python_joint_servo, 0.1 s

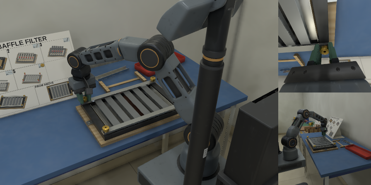R joints -25 32 82 0 66 -154, 527 223 49, 0 0 -100, 0 100 0, 23. Torso joints 394. Base. Camera -434 637 766, 67 -49 -56, -58 -81 1
arm.servo_j([-0.445, 0.553, 1.432, 0.000, 1.159, -2.693])
arm.gripper.move(0.023)
torso.move(0.394)
base.move(0.000, 0.000, 0.000)

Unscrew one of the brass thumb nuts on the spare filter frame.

arm.servo_j([-0.446, 0.561, 1.420, -0.003, 1.175, -2.879])
arm.gripper.move(0.000)
